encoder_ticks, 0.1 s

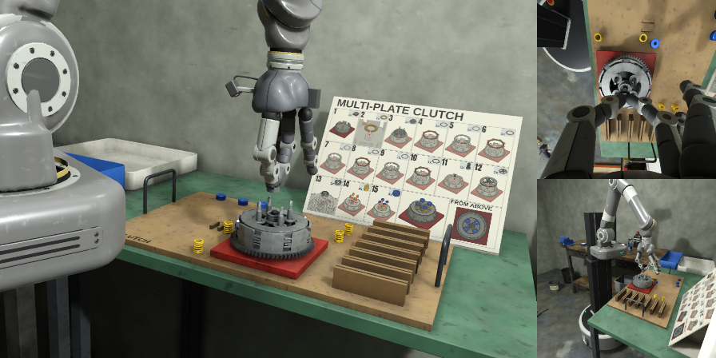R joints -21 14 -17 121 -8 53 -36, 492 44 157, 0 0 -100, 92 38 0, 0, tips 0 -13 176, 30 96 176, 0 9 178, -30 103 174. Torso joints 782. Camera -69 -545 360, 66 71 -25, 74 -66 7
1812,2210,1859,3429,1956,2649,1639,0,0,-13,176,30,96,176,0,9,178,-30,103,174,782

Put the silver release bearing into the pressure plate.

1822,2230,1862,3435,1972,2614,1630,0,0,-4,172,30,95,176,0,-6,172,-30,108,170,782
